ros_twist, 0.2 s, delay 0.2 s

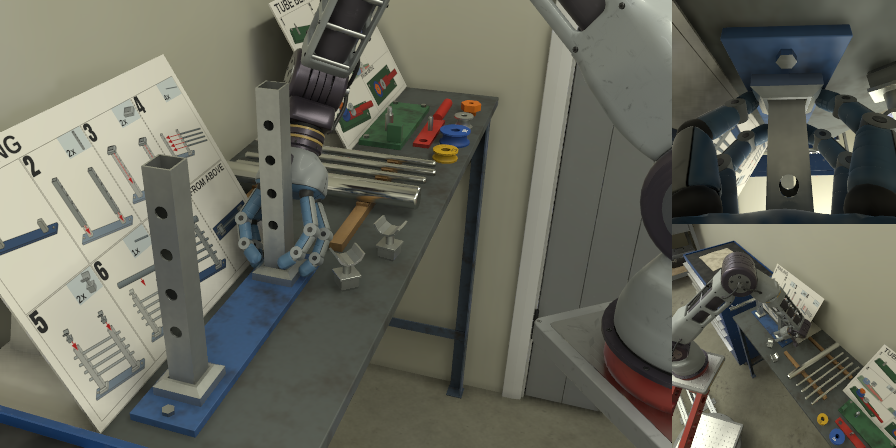R 611 -372 36, 40 50 -77, -78 63 0, 52, tips 18 -31 147, 18 37 146, -18 19 144, -18 -20 144. Base. Camera 819 445 539, -30 -83 -47, -94 34 0

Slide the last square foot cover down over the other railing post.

twist: {linear: {x: 0.000, y: 0.000, z: 0.000}, angular: {x: 0.00, y: 0.00, z: 0.00}}
gripper: {position: 0.056}
thumb: {thumb_x: -0.001, thumb_y: -0.008, thumb_z: 0.001}
index: {index_x: 0.000, index_y: 0.010, index_z: -0.001}
middle: {middle_x: 0.000, middle_y: 0.013, middle_z: 0.000}
ring: {ring_x: 0.000, ring_y: 0.000, ring_z: 0.000}
cmd_vel: {linear: {x: 0.000, y: 0.000}, angular: {z: 0.00}}
